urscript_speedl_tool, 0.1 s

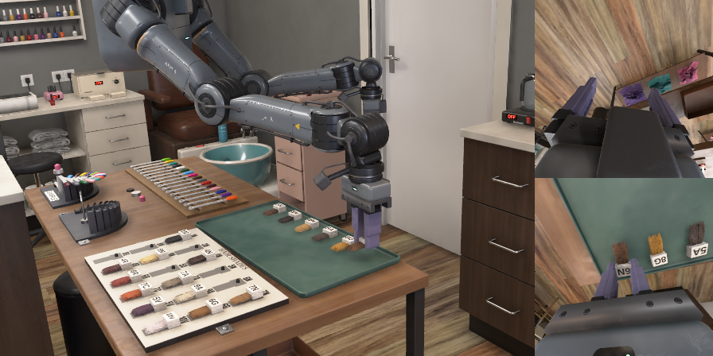R 161 469 1063, 0 100 0, -46 0 89, 25. L 295 455 1811, 0 100 0, -14 0 -99, 94. Base. Camera 511, -2 30 95, 100 7 0

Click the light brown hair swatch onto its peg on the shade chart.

speedl(in_tool([0.218, 0.032, -0.020, 0.04, -0.01, -0.06]), a=5) # right
rq_move(252) # right
speedl(in_tool([0.000, 0.000, 0.000, 0.00, 0.00, 0.00]), a=5) # left
rq_move(0) # left
set_base([0.000, 0.000, 0.00])
